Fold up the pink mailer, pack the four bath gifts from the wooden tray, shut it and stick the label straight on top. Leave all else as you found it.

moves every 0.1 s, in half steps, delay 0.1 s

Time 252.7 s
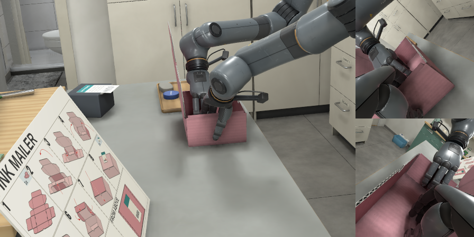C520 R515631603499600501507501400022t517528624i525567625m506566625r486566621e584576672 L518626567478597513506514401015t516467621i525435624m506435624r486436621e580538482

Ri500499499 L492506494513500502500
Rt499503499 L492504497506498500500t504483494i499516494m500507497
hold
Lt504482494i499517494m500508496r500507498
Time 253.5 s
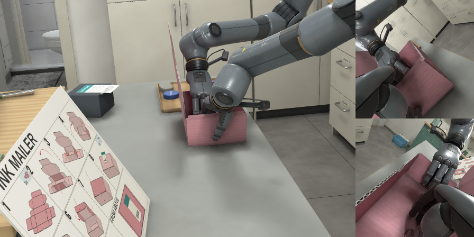C520 R515631603499600501507501400022t517528623i525566624m506566625r486566621e584576672 L518626566478595520506522403012t516464621i525436624m506436623r486436621e582539481

hold
L492504500504500499500
Ri500500501 L492502500508500500500
L493502498511498500500
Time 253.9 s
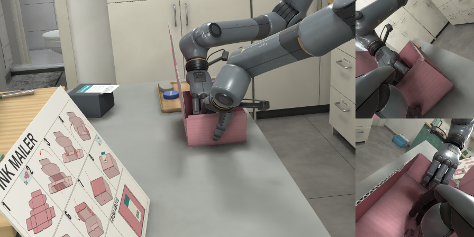C520 R515631603499600501507501400022t517528623i525566624m506566625r486566621e584576672 L518626566478595521505523403011t516464621i525436624m506436623r486436621e582539481

L492500500514498500500
Rt499503500 L492498500514498500500t505482494
L493498501514498500500
L493498501511500500500e511512500
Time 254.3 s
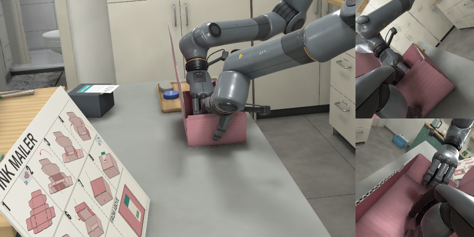C520 R515631603500600500508500400022t517527623i525565625m506566625r486566621e584576672 L518626566477593528506530405011t516465621i525437624m506436623r486436621e585543481

Ri500502500
hold
Rt499504500
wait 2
L493502501496496507500t504486496i499511496m500505498
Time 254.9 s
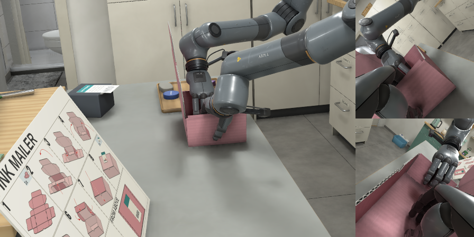C520 R515631603500600501507501400022t517528624i525566625m506566625r486566621e584576672 L518626566477592531505533406012t516465621i525438624m506437623r486437621e586544481

L493502501488494514500t504490498i500508497m500504498
L493504498484494515500t503493498m500503498
L494506500484494515500t502494499i500507498m500503499r500506497e489476494
Ri500501500 L494506500488496517500t501495499i500506498m500502499
